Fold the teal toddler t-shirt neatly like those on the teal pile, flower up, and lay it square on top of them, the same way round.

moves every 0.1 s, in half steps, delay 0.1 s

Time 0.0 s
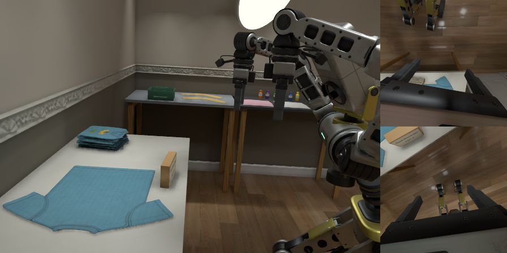C515 R545553518500600500525500597110e600513563 L557542443500600500475500403110e610512400

hold
B500500506
B500500520
B500500538
R500500498 L500500498 B500500552
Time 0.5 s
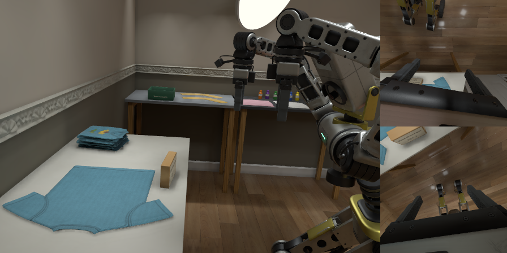C515 R544553513500600500520500598110e596513560 L561542438500600500480500402110e616512398

L502500498 B500500559
R500500498 L502500498 B500500558
B500500550
B500500535
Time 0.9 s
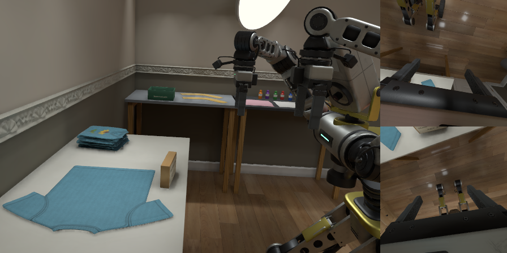C515 R543553494500600500501500600110e586513551 L573542423500600500499500400110e633512395

L498500502 B500500517
R500500502 B505500503
L498500502 B515500499
B529500499
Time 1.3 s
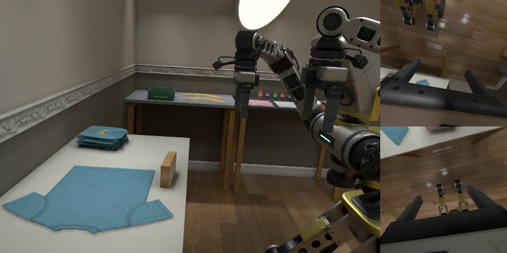C515 R541553492500600500500500600110e582513549 L572542422499600500500500400110e633512395

R496502502 B541500500
B550500500
B556500501
B561500501
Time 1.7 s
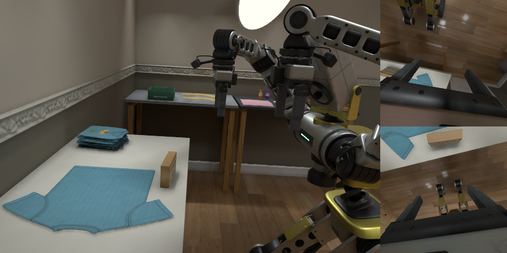C515 R519553492500600500500500600110e561513549 L551542422500600500500500400110e612512394

B563500501
B561500500
B557500500
B550500500
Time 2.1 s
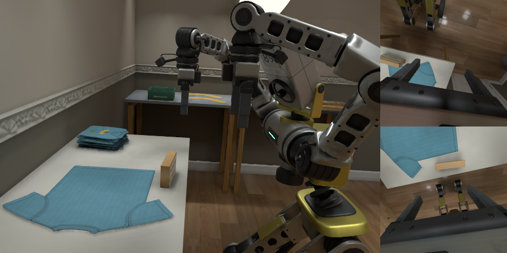C515 R492554492500600500500500600110e534513549 L524542422500600500500500400110e586512394

B541500501
B530500501
B518500500
hold
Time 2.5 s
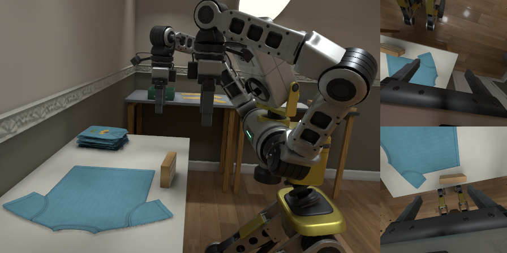C515 R478554492500600500499500600110e520513549 L509542422500600500501500400110e572512394

hold
B500500500
B508500500
B521500500
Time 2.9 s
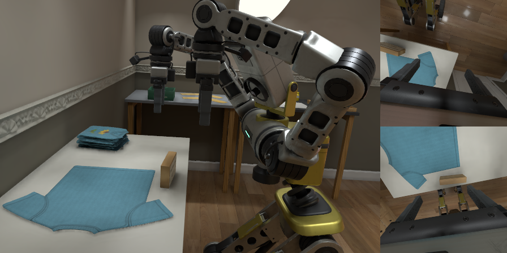C515 R476553492500600500499500600110e519513549 L508542422499600500500500400110e571512394

B534500500
B540500500
B536500500
B522500500
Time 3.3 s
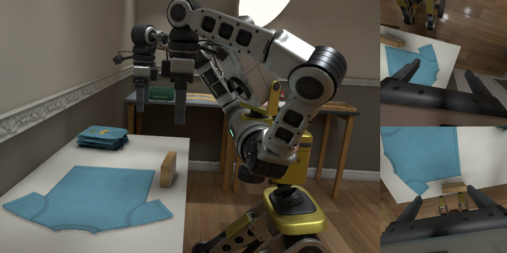C515 R461554492500600500499500600110e504513549 L493542422500600500501500400110e555512394

hold
hold
hold
hold
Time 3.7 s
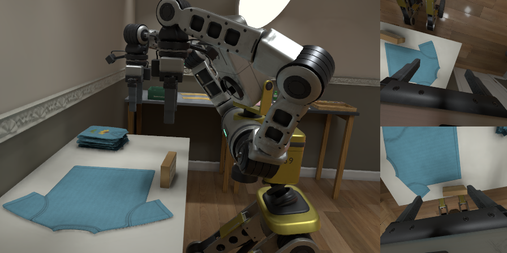C515 R460553492500600500499500600110e502513549 L492542422500600500500500400110e554512394

hold
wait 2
L500500496500498500500
L503502490502492502500
L505502484504488502500
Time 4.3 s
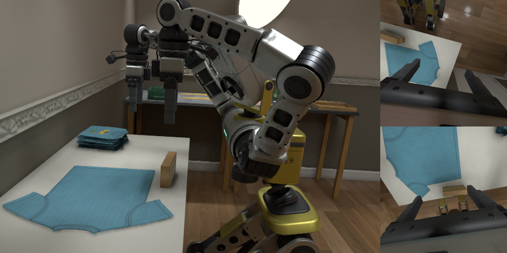C515 R460553492500600500499500600110e502513549 L492542421500600500502500400110e554513394

L508504477506484503500
L511506471508478505500
L513508467512474505500
L513512465514470503500
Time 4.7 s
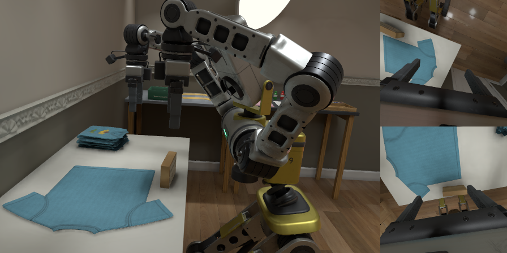C515 R460553492500600500499500600110e502513549 L494543416496600505516506401110e559517389

L513516461514468503500
L515522461516466503500
L515528461520464502500
L513532463522464500500
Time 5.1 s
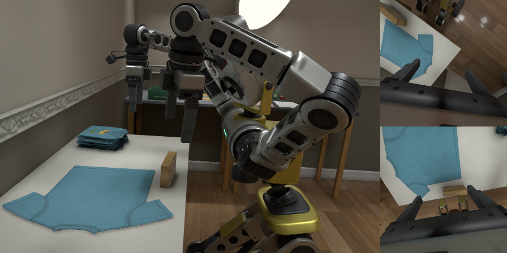C515 R460553492500600500499500600110e502513549 L497547408491598516540519410110e565527382

L509538469522464498500
L506542476525464494500e515560469
L501546484525466492500e507566466
L495550492525468490500e497568468
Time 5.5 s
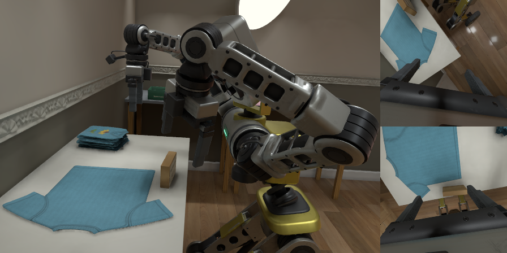C515 R460554492500600500499500600110e502513549 L499556401487594531563532429110e569541374

L490552503525470488500e489572469
L485552515525474486500e478576470
L480548526523478484500e466572473
L477544536520482482500e456564478
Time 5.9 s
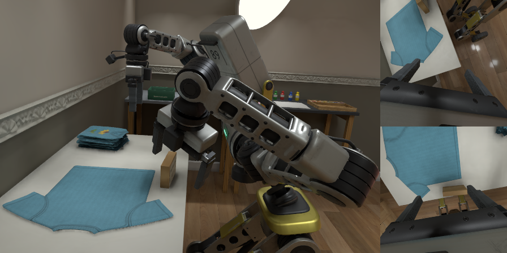C515 R460553492500600500499500600110e502513549 L496567403487588546579537452110e564557368

L474540546516486481500e449552484
L473534554510488481500e439544487
L475528560506490480500e435536490
L478524564502492480500
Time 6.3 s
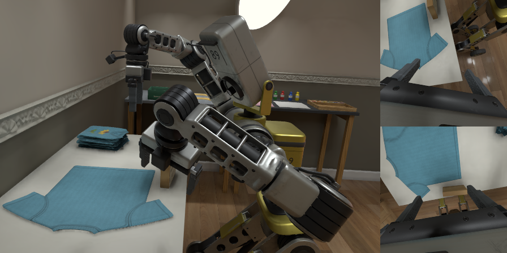C515 R460553492500600500499500600110e502513549 L490575414494584554589529464110e551567365

L480520567498492480500e430516502
Re498494502 L484516567492492481500e429502506
Re498500502 L489512563487492485500e433490510
L493510564483492487500e435480514
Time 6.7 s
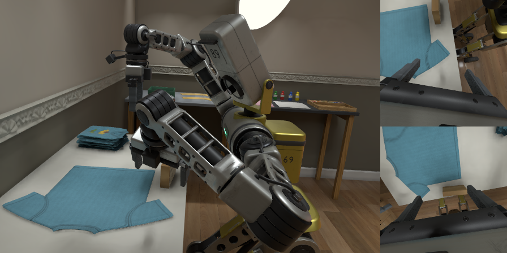C515 R460554492500600500499500600110e502512549 L486580429504587550594513469110e535568366

L495510558481492488500e438468519
L498510548477490492500e448464518
L501508540476488494500e454462520
L503508534476486496500e460458523
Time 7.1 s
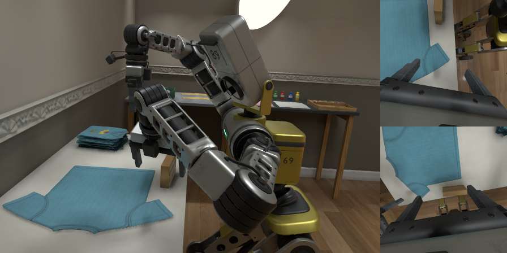C515 R460553492500600500499500600110e502513549 L486582440507593537596503474110e523560370

L504510526476486498500e468456523
L502508520476486500500e474456522
L501506514476486502500e478456522
L501506508478486502500e486456521
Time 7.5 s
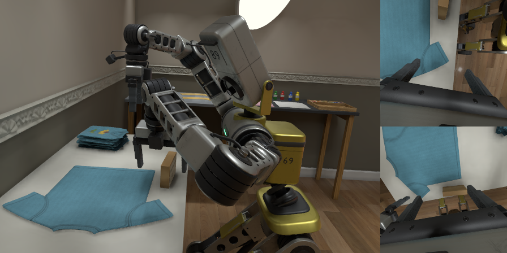C515 R460553492500600500499500600110e502513549 L486584445506598520599497485110e517551375

L502506504482488502500e492462517
L502504502484488505500
L500502502486490505500e495472516
L500502500490492503500
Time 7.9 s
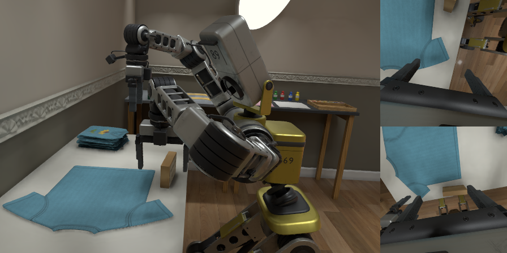C515 R460554492500600500499500600110e502513549 L486585446501600504600499495110e515543379

L500502500492494501500e499482508
L500502498494496501500
hold
hold
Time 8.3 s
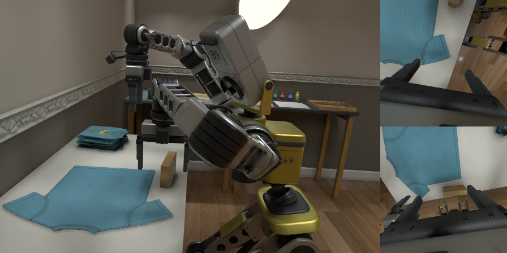C515 R460553492500600500499500600110e502513549 L486585446500600500600500499110e515541380

hold
R503516506500514500487 L500504500500500500487
R505532514500530500474 L500508500500500500474
R504536518500536500500 L500512502
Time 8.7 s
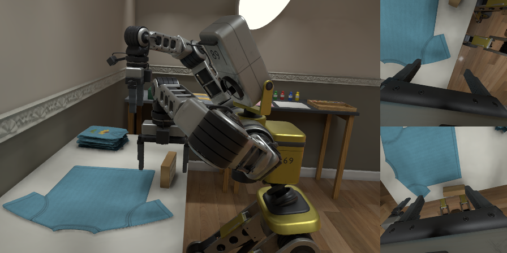C515 R461557493500600500510500599084e502513551 L486586446500600500600500499084e515541380

R507536517500534500487 L500514500500500500487
R507536515500534500500e513492515 L500516500
R507536517500534500487e513492513 L502516500500500500487
R505534516500534500500e511494515 L502516500
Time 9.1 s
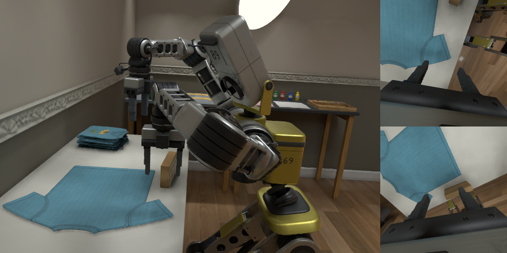C515 R462566497500600500539500592058e504511555 L487590446500600500600500499058e514542380

R505536516500534500487e507494513 L500518500500500500487
R507536517500536500500 L500520500
R507536517500536500487 L500520500500498500487
R507536517500534500500e499504516 L500520500
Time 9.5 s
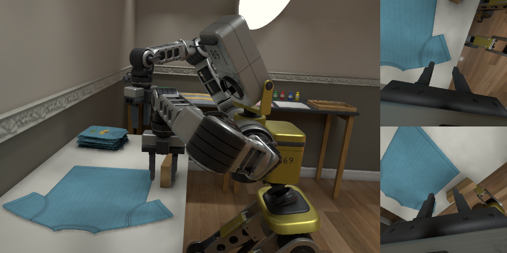C515 R463573501500600500560500580032e506510558 L487594446500600500600500499032e514544380

R505536516500534500500e492508519 L500520500
R505536516500534500500e492510521 L500520500
R507536517500534500500e497506516 L502520500
R507536517500534500500e495508516 L502522500
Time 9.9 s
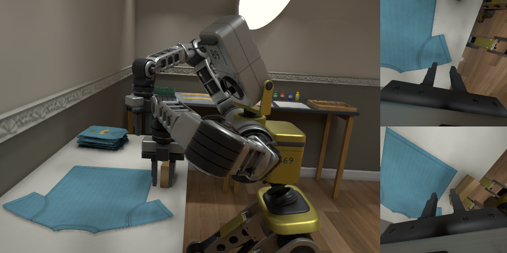C515 R465581504500600500578500562032e505512562 L487598446500600500600500499032e513545379

R505534516500534500500e492510517 L500522500
R505536514500534500500e495508514 L500522500
R507536517500534500500e495508514 L500520500
R507536517500534500500e492510517 L500520500
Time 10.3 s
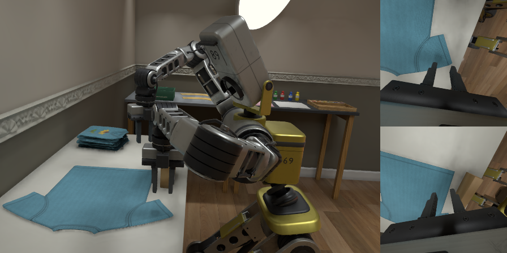C515 R466589508500600500592500540032e503514566 L487603446500600500600500500032e513547379

R505536516500534500500e493508513 L500520500
R507536515500534500500e493508511 L500520500
R507536515500534500500e491512513 L502518500
R505536516500536500500e493510511 L500516500
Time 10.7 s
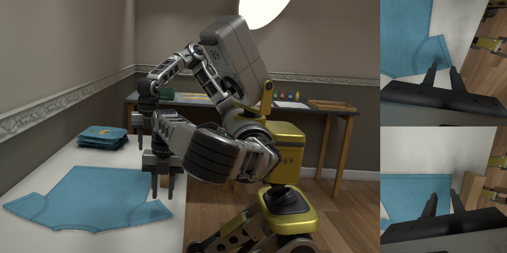C515 R467597511500600500599500515032e502516569 L487607446500600500600500499032e512549379

R505536516500532500500e493510511 L500516500
R505540510500520500500e483518511 L500516500
R504546504e479522506 L500514500
R502548502e476526504 L500512500
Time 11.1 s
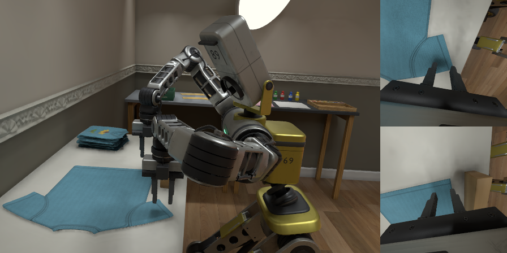C515 R468606513500600500600500499032e499519571 L487611446500600500600500499032e512550379

R502544502e475528508 L500510498
R502526502e483518507
hold
hold
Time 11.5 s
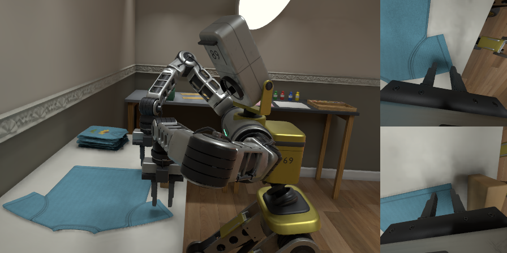C515 R468612514500600500600500499032e495523572 L487612446500600500600500499032e511550378

hold
R500514500 L500514500
R498526500 L500526500
R498528500 L500528500
R500520500 L500520500
